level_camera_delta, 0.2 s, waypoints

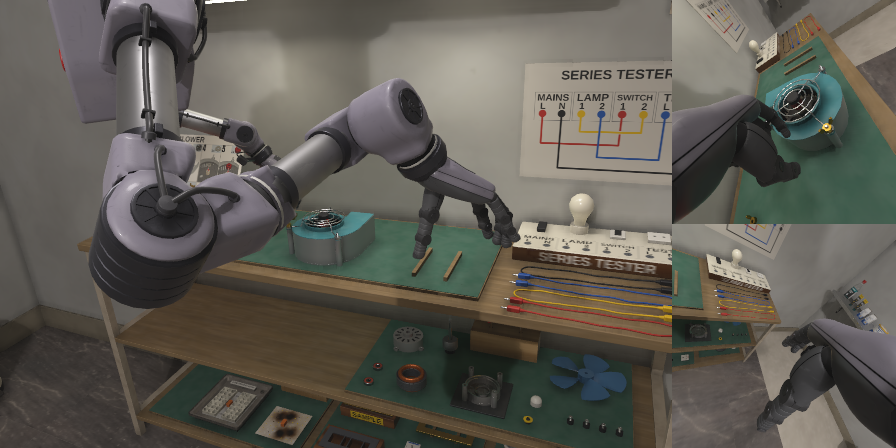R 145 333 703, 0 100 0, 94 0 34, 96, tips 15 -12 123, 26 105 124, 5 106 125, -16 106 122, -40 102 103. L -179 530 1456, 0 100 0, -99 0 13, 24, tips 16 -20 124, 23 -73 125, 5 -43 73, -11 -40 64, -27 -38 58. Base. Camera 667, -3 38 92, 100 8 0

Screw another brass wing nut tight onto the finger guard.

R500500499500500500500t500500500i500500500m500500500r500500500l500500500 L495509553500478499501t500500500i500500500m500500501r500500501l500500501
